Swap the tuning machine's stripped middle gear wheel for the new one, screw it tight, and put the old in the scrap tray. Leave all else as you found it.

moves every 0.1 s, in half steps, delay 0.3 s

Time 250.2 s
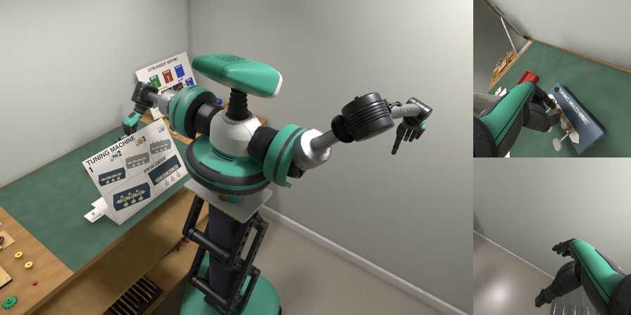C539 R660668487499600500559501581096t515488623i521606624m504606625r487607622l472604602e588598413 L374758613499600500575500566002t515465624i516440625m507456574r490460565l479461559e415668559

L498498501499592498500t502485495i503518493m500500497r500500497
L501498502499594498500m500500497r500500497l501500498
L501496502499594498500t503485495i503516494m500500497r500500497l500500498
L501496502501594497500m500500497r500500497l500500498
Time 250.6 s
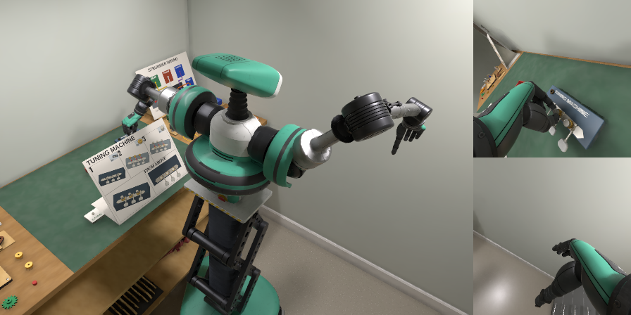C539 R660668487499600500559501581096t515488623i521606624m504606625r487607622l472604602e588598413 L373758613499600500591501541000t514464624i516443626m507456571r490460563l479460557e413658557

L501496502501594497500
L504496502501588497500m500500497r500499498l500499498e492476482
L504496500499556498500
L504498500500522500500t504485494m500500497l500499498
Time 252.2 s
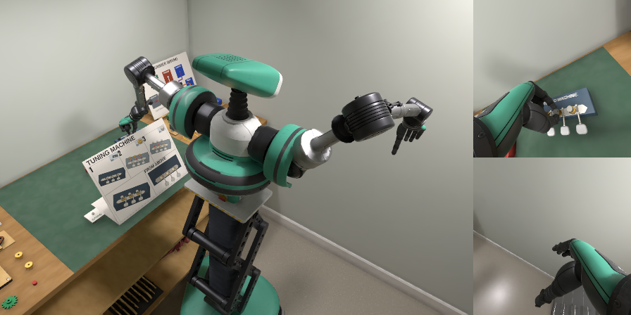C539 R661668487499600500559501581096t515488623i521606624m504606625r487607622l472604602e588597413 L373757613499600501597501475003t514466624i517440626m507455563r490459557l478459552e414643556

L503502498500406500500m500501506r500500504
L505502497498436501500t500501500m500500506l501503503
L504504495i499501499m500500502r500499504l500502505
Lm500502504r500500504
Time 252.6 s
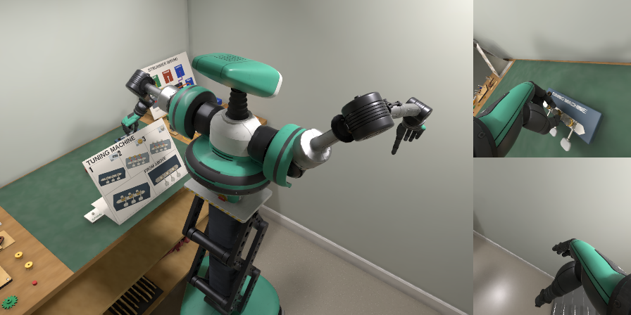C539 R660668487499600500559501581096t515488623i521606624m504606625r487607622l472604602e588597413 L373757614500600501586500551007t515468624i516436626m507456565r490459558l478459553e414665558

Lm499501504r500500503
Lm499500505r500500502l501500502
L502500499m500500502r500500502
Lt500496500i500504500m500500502
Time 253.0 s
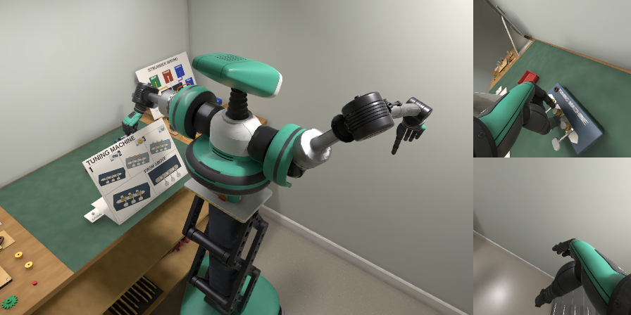C539 R660668487499600500559501581096t515488623i521606624m504606625r487607622l472604602e588597413 L374758613499600500574501567007t515469624i515437625m507457571r490459564l478461558e416669559

Lr500501501
L500500500500502500500i500504500
L500498500500504500500t500497500i500499500
L500498500502504499500t500497500i500499500
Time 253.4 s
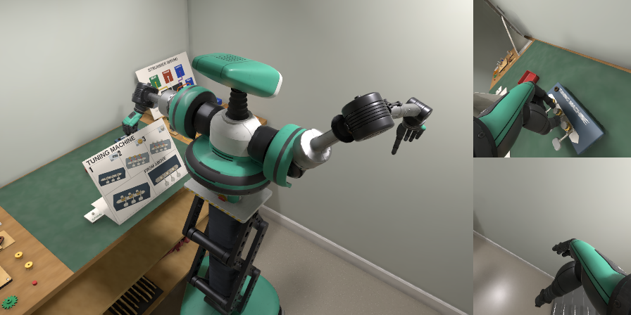C539 R660668487499600500559501581096t515488623i521606624m504606625r487607622l472604602e588597413 L374758613499600500574501567004t515467624i515439625m506457574r490459566l479461559e416669559

L500500500500506500500t500497500
L498500501500524500500t500497499i501506499m500500499r500500499
L498498501500556500500t501492497i502511497m500500497r500500497l500499498
L497498499499582498500t501495498i501509498l501500497
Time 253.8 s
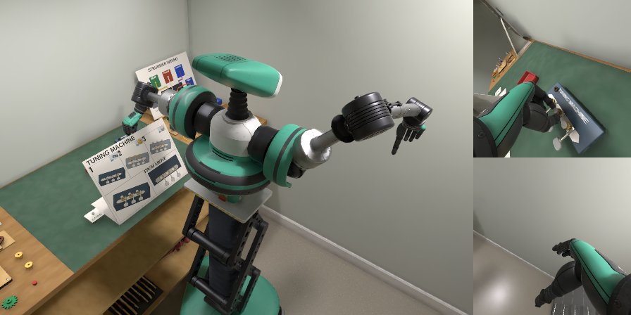C539 R660668487499600500559501581096t515488623i521606624m504606625r487607622l472604602e588597413 L374758613500600500576500565002t515465624i516439625m506457575r490460566l479461559e415668558

L499498498499594498500t501492498i501509498m500500497r500500497l501500497
L500496500499594498500t501490497i501510497m500500497r500500497l501499497
L500496500499594498500t502488496i502511496m500500497r500500497l500500498
L499496503501592497500t501487496i502513495m500500497r500500497l500500498
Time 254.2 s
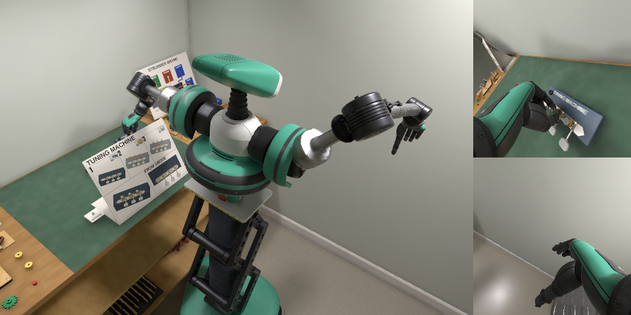C539 R660668487499600500559501581096t515488623i521606624m504606625r487607622l472604602e588597413 L373758613499600500594501534000t515464624i516441625m506457572r490460564l479461557e413656557

L499496503502590499500t501486495i502515494m500500497r500500497l500500498
L501496502501576497500t502484494i503516494m500500497l500499498e488484479
L503496501499544498500i503515494m500500497r500499498
Lm500500497l500499499
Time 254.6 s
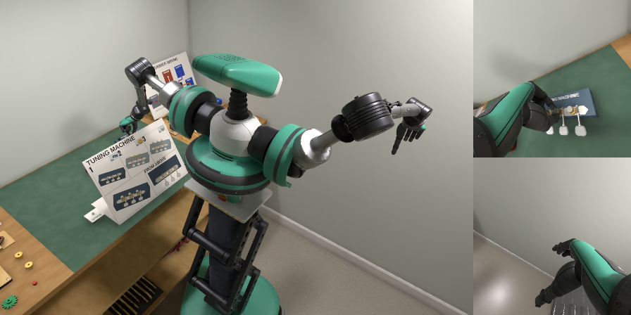C539 R660668487499600500559501581096t515488623i521606624m504606625r487607622l472604602e588597413 L373758613499600500591500459000t515464624i516442625m506456568r490460560l479461554e415641557

L504496500r500499499l500499499
Li502516494m500499498r499499499
L504496502502500499500
hold
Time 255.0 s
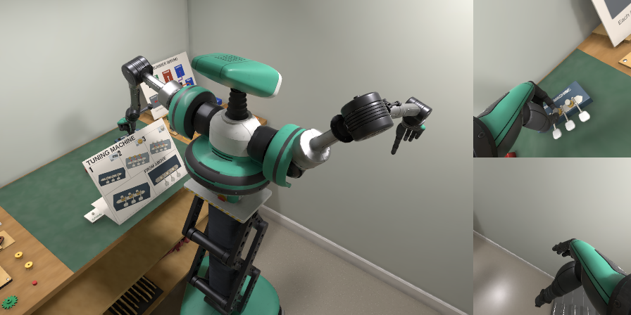C539 R660668487499600500559501581096t515488623i521606624m504606625r487607622l472604602e588598413 L373758613500600499577500436000t515463624i516441625m506456565r490459558l479460552e413640554

L503496501t502486495r500499499l500499499
hold
L503496501500498500500t501491497i502511496
L503496501500494500500t500498499i500503499l500501501
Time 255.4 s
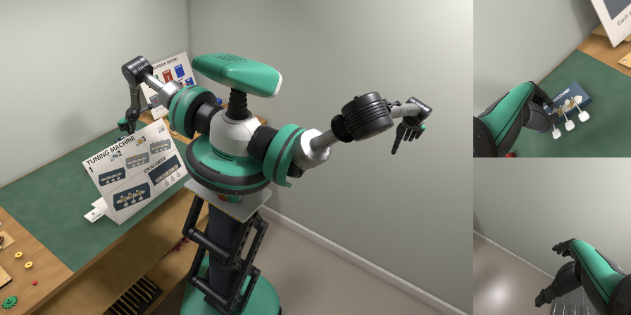C539 R660668487499600500559501581096t515488623i521606624m504606625r487607622l472604602e588597413 L373758613500600500577500436000t515463624i516441625m507455563r490459557l478459551e413640554

L504496502500482500500t500501500i500499500r500501501
L502496503501450502500t500501500i500499500
L501498502501422502500t501502500i500499500
L502502499500408500500t501501500i500497500
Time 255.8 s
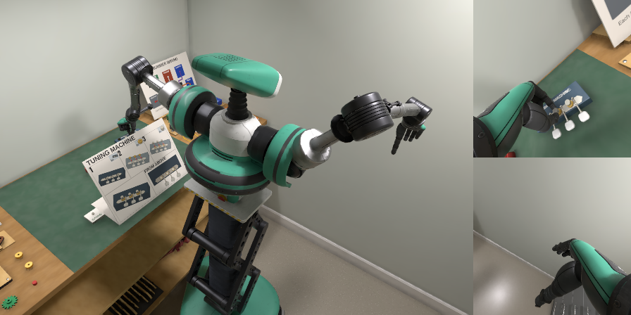C539 R660668487499600500559501581096t515488623i521606624m504606625r487607622l472604602e588597413 L373757613500600500579500438001t515464624i516440626m507455563r490458556l478459551e413640555

L502504499498404501500t501501500
L503504498498402501500
L503504498500402500500t500502500m500502503r500500503l501501502
L502502499500402500500m500501507r500501504l501502503
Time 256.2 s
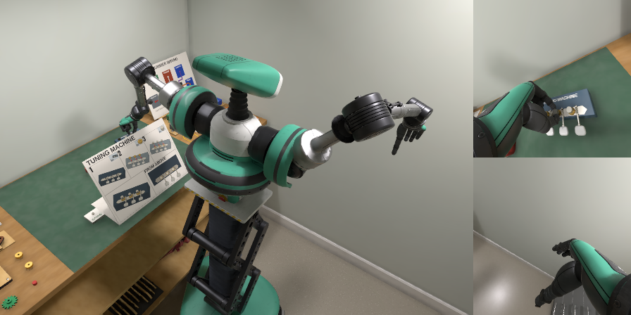C539 R661668487499600500559501581096t515488623i521606624m504606625r487607622l472604602e588597413 L373757614500600501599500488004t515466624i516438626m507455563r490459557l478459552e414646557

L502502496499412498500m500499506l501501505
L504502495497446499500t500501501m500500503r500500505
L502502496498480501500m500500502r500500504l501501503
Lt500501500m500500502l500500502
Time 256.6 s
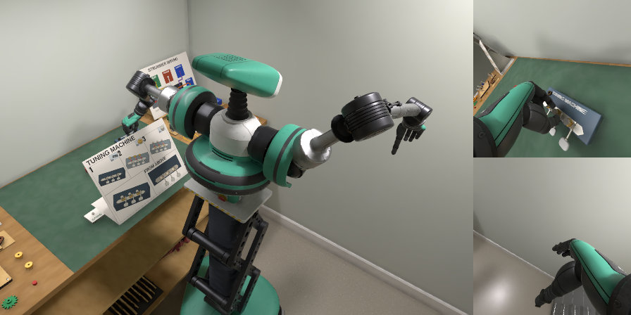C539 R660668487499600500559501581096t515488623i521606624m504606625r487607622l472604602e588597413 L373757614499600501588500547006t515468624i516436626m507457566r490459560l478460554e413660558

Lm500500502r500500502l500500502
Lm500500502
Li499501500m500500503
Lt500496500i500506500
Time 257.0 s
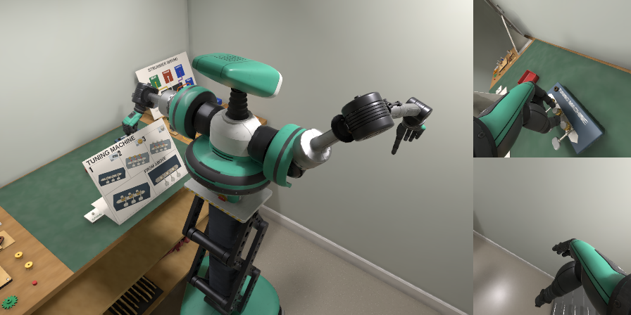C539 R660668487499600500559501581096t515488623i521606624m504606625r487607622l472604602e588597413 L374758613500600500574500567007t515469624i516436626m507456571r490460565l479461558e416669559

L500500500500502500500
L500500500500504500500t500496500i501507500
L500498500500504500500t500496500i500501499
L500498500500504500500t500496500
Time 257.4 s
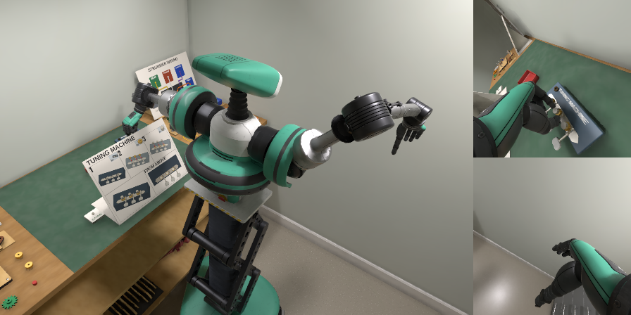C539 R660668487499600500559501581096t515488623i521606624m504606625r487607622l472604602e588597413 L374758613500600500574500567004t515467624i515439626m507456574r490460566l479461559e416669559

L500500500500506500500t500497499i501508498
L499500503500530500500t501491497i503515496m500500498r500500498l500500498
L499498503500564500500t502485494i504521493m500500497r500500497l501500497
L498498501499586498500t502484494m500500497r500500497
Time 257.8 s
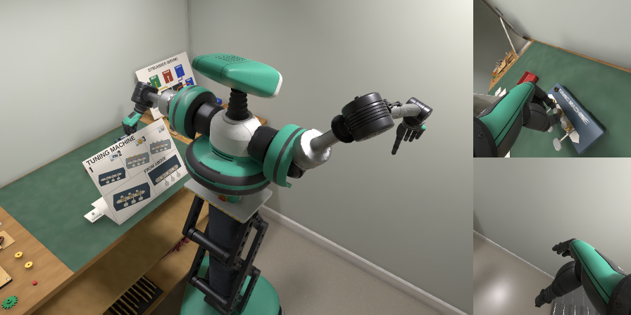C539 R660668487499600500559501581096t515488623i521606624m504606625r487607622l472604602e588597413 L374758613500600500576500565001t515465625i515440626m507456574r490460566l479461559e415668558

L500498500499594498500t503485494i502520492m500500497r500500497l501499497
L501496502501596497500t505484494m500500497r500500497
L501496502501596497500m500500497r500500497l500500498
L501496502499594498500i503518493m500500497r500500497l500500498
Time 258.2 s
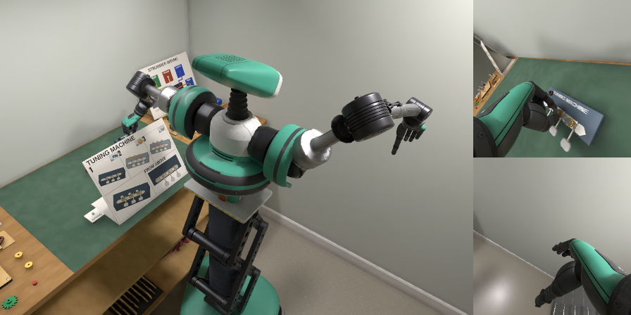C539 R660668487499600500559501581096t515488623i521606624m504606625r487607622l472604602e588597413 L373758613499600500597501523000t513464624i519443626m507456571r490460563l479461556e413651557

L502494503499592498500e494474485
L504496500501570497500m500500497r500499498l500499498
L504498500501534497500
Lm500500497r500499498
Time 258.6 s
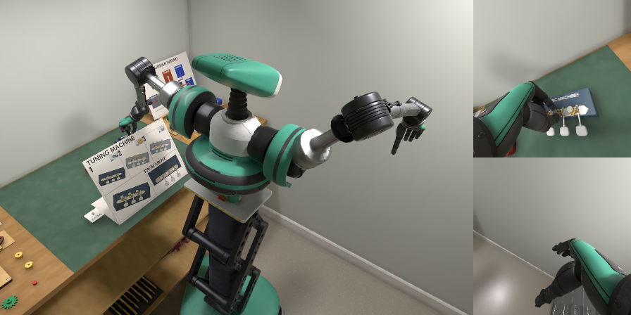C539 R660668487499600500559501581096t515488623i521606624m504606625r487607622l472604602e588597413 L373758613499600500593501463000t514464624i516443626m507456568r490460559l479460554e415642557

L505496501
Lm500499498r499499499l500499499
Lt501492498i501510497m500499500
L504498500502494499500t500501500i500501500m500500501r500500501l500500501
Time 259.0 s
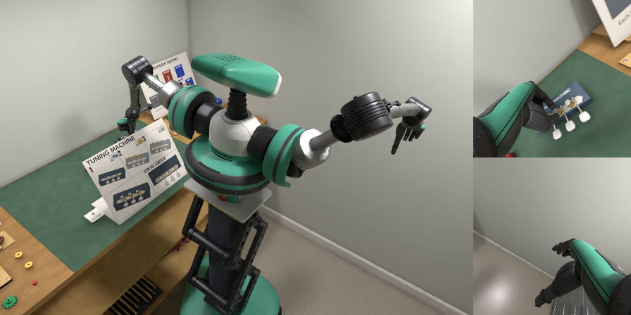C539 R660668487499600500559501581096t515488623i521606624m504606625r487607622l472604602e588597413 L373758613500600499577500436000t515464624i516442626m507456564r490459557l479459552e413640554

L505498501503472501500i500499500l500501501
L504498502501440502500t500502500
L503500501501416502500t501502500i500499499
L502502499498404501500t501502500i500498500
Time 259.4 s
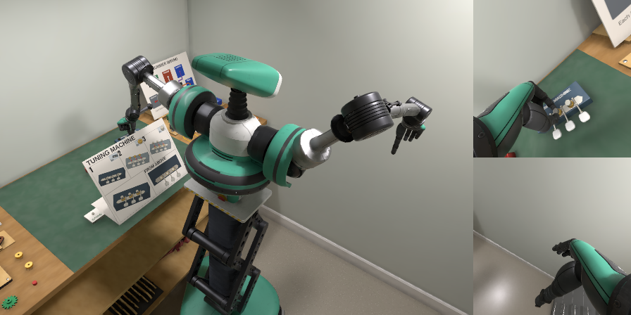C539 R660668487499600500559501581096t515488623i521606624m504606625r487607622l472604602e588597413 L373757613500600500579500438002t515465624i515441627m507455564r490458557l478459552e414640555

L503504498497402499500t500503500i499496500
L503504498499400498500t500502500i499496500m500501501
L503502498500400500500i500498499m500501505r500500502l501502502
L503500498500402500500r500501506l501501505
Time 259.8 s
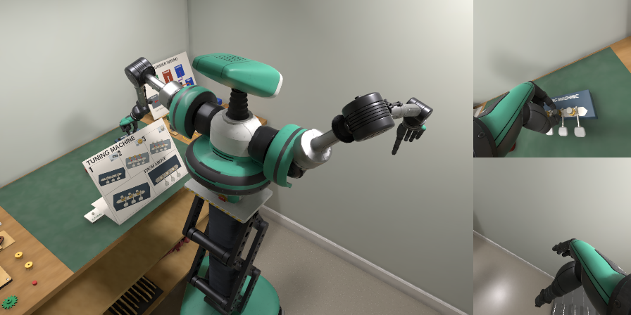C539 R661669487499600500559501581096t515488623i521606624m504606625r487607622l472604602e588597413 L373757614499600501600501493005t515468624i515439626m507456564r490459557l478460552e414647557

L504502495499420498500
L504504495497456499500i500501500m499500502r500501504l500500503
Lm499500502r500500502l500500502
L501500497500498500500m500500502r500500502l500500502
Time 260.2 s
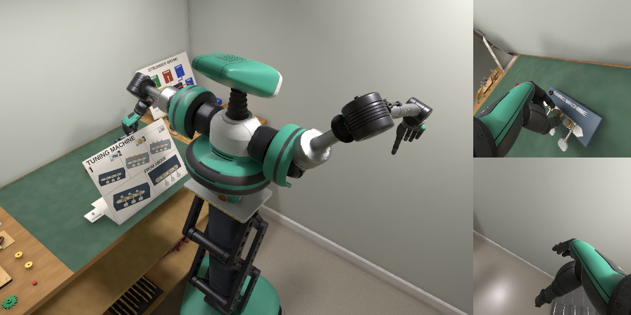C539 R660668487499600500559501581096t515488623i521606624m504606625r487607622l472604602e588597413 L373757614500600501582500558007t515469624i515436625m507457569r490459562l479461556e415667558

Lm500500502r500500502
Lm500500502
Lt500496500i501505500m500500503
L501500502500502500500
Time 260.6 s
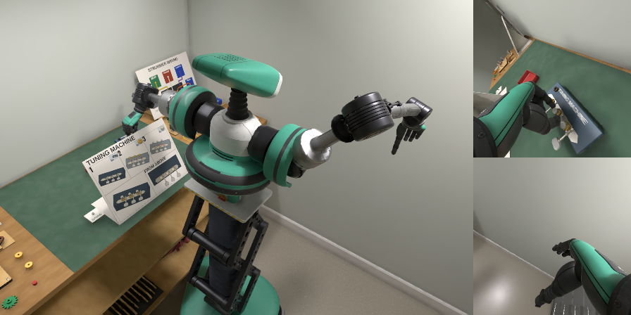C539 R660668487499600500559501581096t515488623i521606624m504606625r487607622l472604602e588597413 L374758613500600500574500567007t515469624i515437626m506457571r490460565l478461559e416669558

L501500502500504500500t500496500i500506500
L502500499500504500500t500497500i500501499
L502500499500504500500t500499500
L500500500500506500500t500495499i501508498
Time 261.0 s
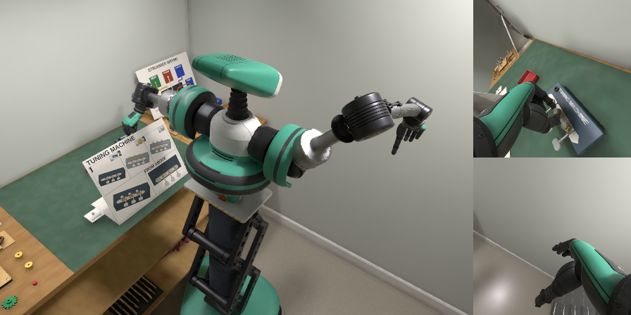C539 R660668487499600500559501581096t515488623i521606624m504606625r487607622l472604602e588597413 L374758613500600500574500567003t515466624i516440626m506457574r490460566l478461559e416669558

L498498501500522500500t501490497i502515496m500500497r500500497l501500498
L498498501500556500500t501492498i502512497
L500498500500584500500t501492497i502512496m500500497r500500497l501499497
L500498500499594498500t501490496i502513495m500500497r500500497
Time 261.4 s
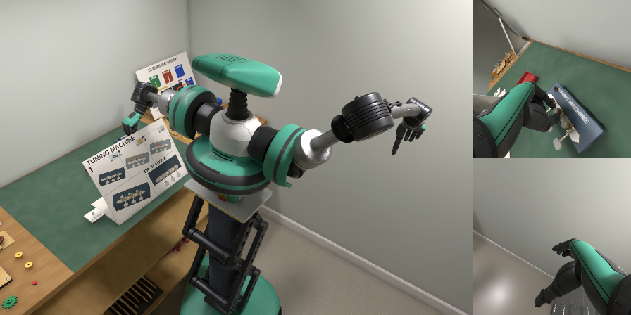C539 R660668487499600500559501581096t515488623i521606624m504606625r487607622l472604602e588597413 L374758613500600500578500563001t515465624i516441626m506457574r490460566l478461559e414666558

L500498500499594498500t502488496i503514495m500500497r500500497l500500498e503420494
L499496503499594498500t502486495i503516494m500500497r500500497l500500498
L500496504501594497500t502485494i503517493m500500497r500500497l500500498
L502496503501592497500m500500497l500499498
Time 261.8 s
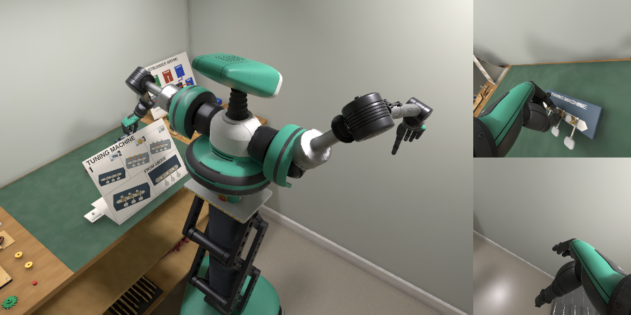C539 R660668487499600500559501581096t515488623i521606624m504606625r487607622l472604602e588597413 L373758613499600500600501509000t515464624i516442625m507457570r490460562l479460556e414648557

L504496502501576497500m500500497r500499498l500499498e488484479
L505496501501542497500t502485495m500500497l500499498
L505498501502514499500
Lm500499499r499499499l500499499
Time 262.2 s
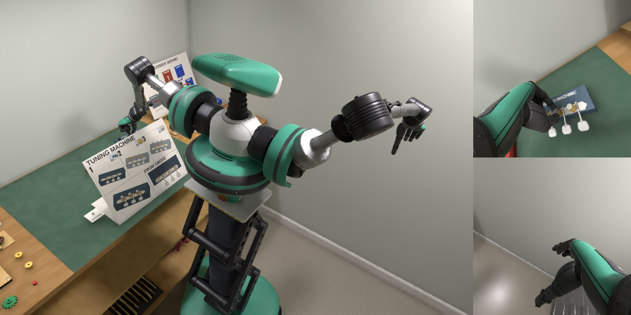C539 R660668487499600500559501581096t515488623i521606624m504606625r487607622l472604602e588597413 L373758613499600500587500452000t515464624i517443625m507457566r491460559l479460553e414641556

hold
hold
L505496501500494500500t501492497i501511496
L505496501500486500500t500499500i500502500
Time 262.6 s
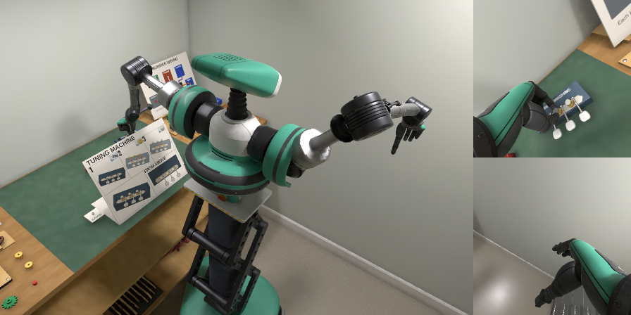C539 R660668487499600500559501581096t515488623i521606624m504606625r487607622l472604602e588597413 L373758613500600500576500435000t515463623i517442626m507456563r490459557l478458551e412640554

L504496502503454501500t500501500i500499500
L504498502503422501500t501502500
L503500501500406500500t501501499i500499499
L503502501498402501500t501502500i500498500
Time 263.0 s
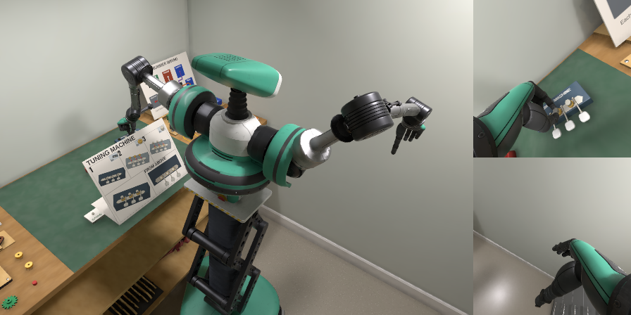C539 R660668487499600500559501581096t515488623i521606624m504606625r487607622l472604602e588597413 L373758613500600499579500439000t515464624i516441626m507456563r490458557l478458551e413640554

L504504500500400500500i500498500
L503504498499400498500i500498500m500501501r500500501l500501501
L503502498499402498500m500499503r501502503l500502503
L503502498499410498500t500501501i499499500m500500505r500501506l500501503
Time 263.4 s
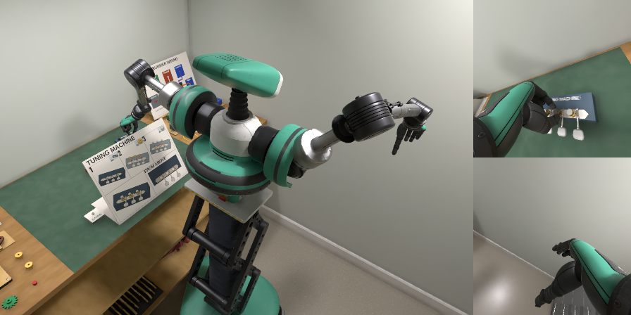C539 R661668487499600500559501581096t515488623i521606624m504606625r487607622l472604602e588597413 L373757614499600501600501503004t515467624i516439626m507456563r490458557l478458551e413650557

L504504495498442501500t500502501m500500503r500501504l500501504
L504504495498476501500m500502505r500500503
Lt500501500r500500502
Lm500501504r500500502l501500502
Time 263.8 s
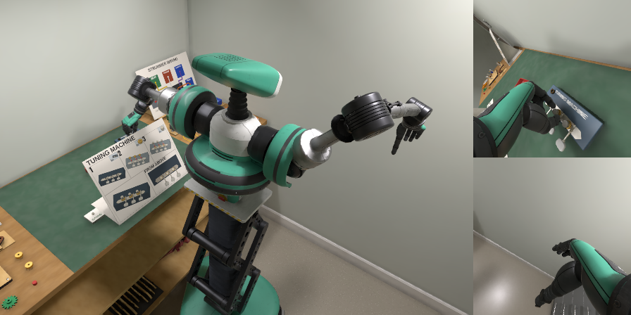C539 R660668487499600500559501581096t515488623i521606624m504606625r487607622l472604602e588597413 L373757614500600501581500559006t515468624i516437626m507455566r490460560l478460554e414665558

Lt500496500i500504500m499499504r500500503l501501503
Lt500494500i500506500
L501500502500502500500t500494500i501506500
L500500500500504500500t500494500i501505500l500500501
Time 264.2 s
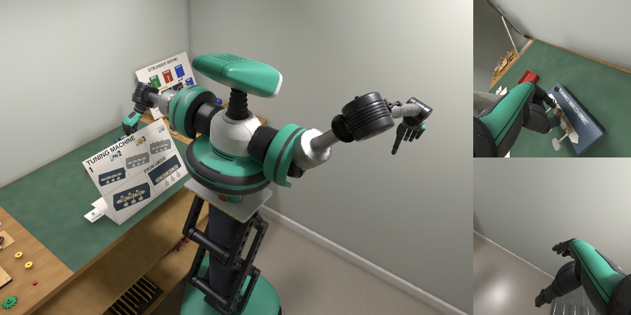C539 R660668487499600500559501581096t515488623i521606624m504606625r487607622l472604602e588597413 L374758613500600500574500567007t515469625i515437626m507458572r490460564l478460557e416669559

L500500500500504500500t500496498i501506498
L500500500499506498500t501490496i502512495m500500498r500499498l500499499
L500500500499512498500t502484494i503518493m500500497r500500497l501500497
L499498503500542500500t502483494i503518493r500500497l501500497
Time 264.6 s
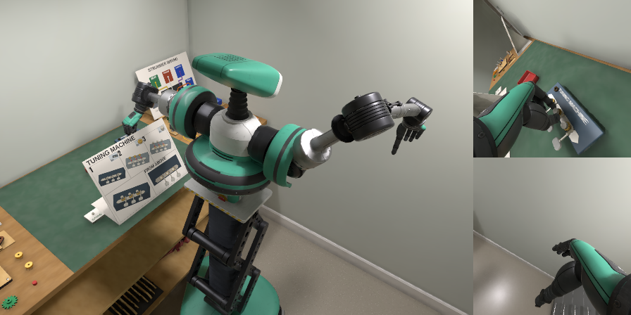C539 R660668487499600500559501581096t515488623i521606624m504606625r487607622l472604602e588597413 L374758613500600500575500566001t515464625i516440627m506456574r490460566l479461559e416669559

L499498503502576499500m500500497r500500497l501500497
L498496501502592499500m500500497r500500497
L500496500499594498500m500500497r500500497l500500498
L498496501499594498500m500500497r500500497l500500498
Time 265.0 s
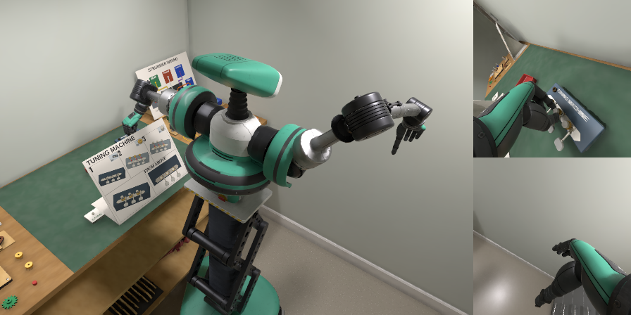C539 R660668487499600500559501581096t515488623i521606624m504606625r487607622l472604602e588597413 L374758613500600499584500555000t514463624i516442626m506456572r490460563l479461557e414664558

L499496503500594500500
L501496502502594499500m500500497r500499497l500499498
L501496502501588497500e494474482
L503496501499556498500t504484494m500500497l500499498
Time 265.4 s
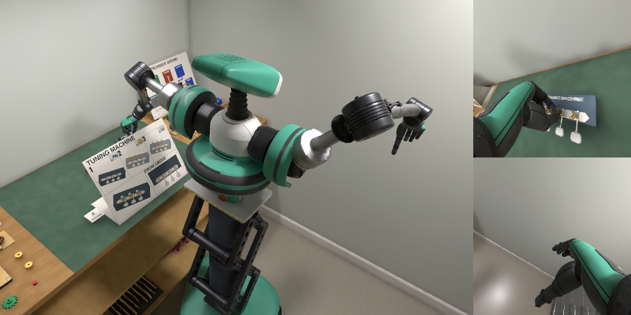C539 R660668487499600500559501581096t515488623i521606624m504606625r487607622l472604602e588597413 L373758613500600500600500491000t514463624i516442626m506456568r490460560l479461554e414646557

L504496500499522498500m500500497r499499499l500499499
hold
L505496501
Lt502487496i502514495m500499499r500499499
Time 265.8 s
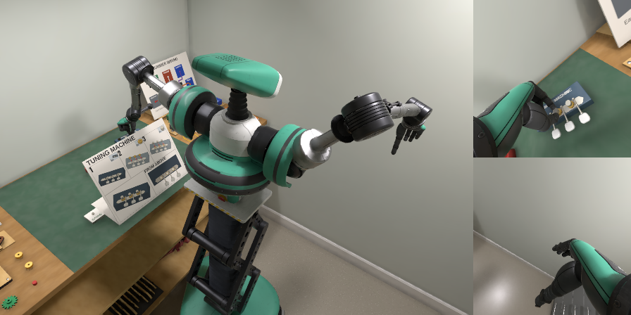C539 R660668487499600500559501581096t515488623i521606624m504606625r487607622l472604602e588598413 L373758613500600500577500437000t515463624i516442626m506456565r491459557l479459552e413640554

L505496501502496499500t501495498i501506498m500499500r500499500
L505496501502488499500t500501500i500500499m500500501r500501500
L504496502501460502500i500499500m500501501r500501500
L502498503501428502500t501502500i500499500
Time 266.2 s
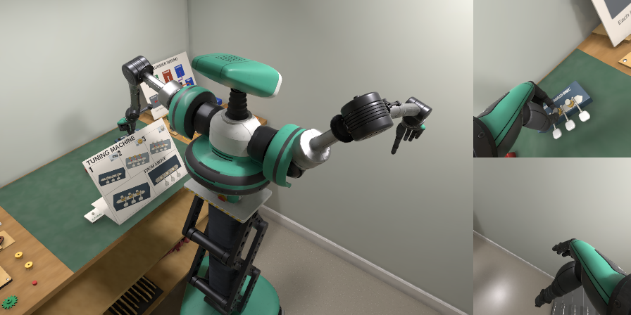C539 R660668488499600500559501581096t515488623i521606624m504606625r487607622l472604602e588598413 L373758613500600499577500436000t515463624i516441626m506455563r490458556l478459551e413640554

L503502501501410502500t501502500i500499500
L503504498498404501500t501503500i500497500
L503504498497402499500
L502504496499400498500t500502500m500500502r500500502l500501501
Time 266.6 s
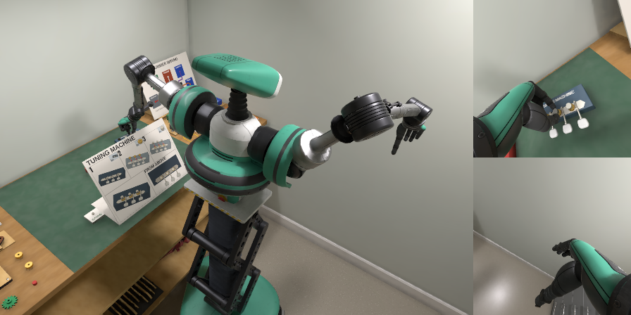C539 R660668487499600500559501581096t515488623i521606624m504606625r487607622l472604602e588598413 L373757614500600501594501466003t515466624i516439626m506456564r490459556l478459551e414643557

L503502498500402500500m500501505r500501505
L503502498498406501500t500501500m500500504l501502505
L504502495497434499500m500502504l501501504
L506504494497470499500m500501504r500500502
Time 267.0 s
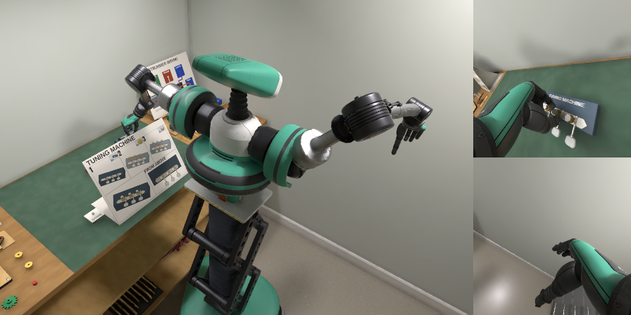C539 R660668487499600500559501581096t515488623i521606624m504606625r487607622l472604602e588598413 L373757614500600501597500526007t515468624i516437626m506456564r490459557l478459552e413653557

Lr500500502l500500502
L501500497500498500500i500501499m500500502r500500502
L501500497m500500502r500500502l500500502
Lm500499502r500500502
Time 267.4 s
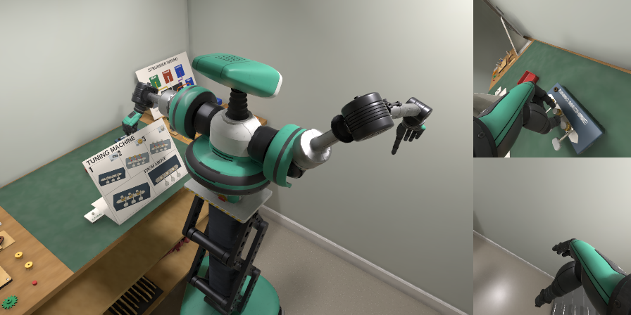C539 R660668488499600500559501581096t515488623i521606624m504606625r487607622l472604602e588598413 L374758613500600500574501567007t515469624i516436626m506458571r490460562l479461556e416670559

Lr500500502l500500502
Lm500499501
L500500500t500496500i500503500r500500501
L500500500500502500500t500495500
L500500500500504500500t500495500i500503500
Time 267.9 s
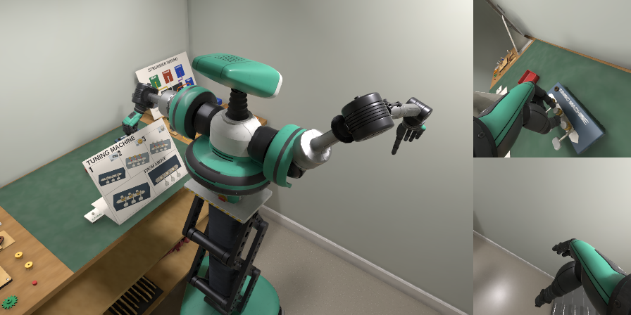C539 R660668487499600500559501581096t515488623i521606624m504606625r487607622l472604602e588598413 L374758613500600500574500567007t515469624i516437625m506457574r490460565l478461559e416670558

L500500500500504500500t500495500i500499500
L500500500500504500500t500495500
L500500500500506500500t500496499i500505499
L498498501500520500500t501492496i501510497m500500497r500500497l501500497
